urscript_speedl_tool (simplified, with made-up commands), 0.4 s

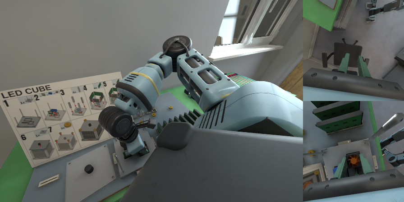R -37 414 218, 30 94 14, 43 0 -90, 37. L -395 195 -276, 0 100 0, 65 0 -76, 26. Base. Head -55 38. Camera 1279, 0 62 79, 100 0 0

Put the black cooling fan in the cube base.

right: speedl(in_tool([-0.007, -0.002, 0.025, 0.00, 0.00, 0.00]), a=5)
right: rq_move(255)
left: speedl(in_tool([0.000, 0.000, 0.000, 0.00, 0.00, 0.00]), a=5)
left: rq_move(195)
set_base([0.000, 0.000, 0.000])
set_head([0.00, 0.00])
